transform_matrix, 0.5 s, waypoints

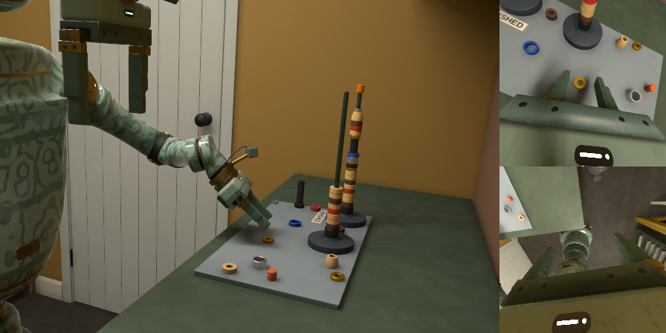R 462 -192 360, 0 0 -100, 0 -100 0, 110. L 541 304 66, 72 12 -68, 17 -99 0, 46. Base. Camera 764 -660 428, -26 94 -24, 96 28 6
right matrix: 1.000 0.000 -0.001 0.462 0.000 -1.000 0.000 -0.192 -0.001 0.000 -1.000 0.360; gripper: 0.110
left matrix: 0.670 0.168 0.723 0.541 0.117 -0.986 0.121 0.304 0.733 0.003 -0.680 0.066; gripper: 0.046
base: 0.000 0.000 0.000

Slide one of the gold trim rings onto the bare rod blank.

left matrix: 0.671 0.168 0.722 0.549 0.116 -0.986 0.121 0.305 0.732 0.003 -0.681 0.027
